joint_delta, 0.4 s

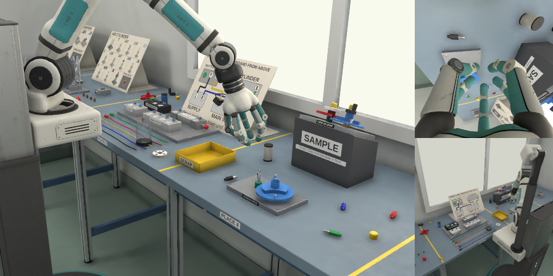R joints 43 24 108 0 28 8, 495 -406 137, 26 -24 -94, 58 -74 35, 37, tips 0 -27 146, 25 -8 146, 16 22 146, -15 21 146, -26 -9 147. Torso joints 639. Base. Camera -376 -1332 590, 57 75 -34, 80 -60 1

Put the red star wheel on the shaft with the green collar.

R405439578501483471500t500500500i500500500m500500500r500500500l501500500 B500500500
